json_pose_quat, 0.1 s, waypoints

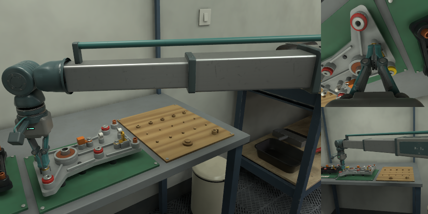R 871 -509 77, 0 0 -100, 88 -47 0, 0. Base. Camera 916 139 464, -50 -78 -38, -84 55 -1
{"arm": {"position": [0.871, -0.509, 0.077], "rotation": [0.000, 0.859, 0.513, 0.000], "gripper": 0.000}, "base": [0.000, 0.000, 0.000]}

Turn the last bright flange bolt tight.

{"arm": {"position": [0.871, -0.507, 0.074], "rotation": [0.000, 0.997, 0.073, 0.000]}}
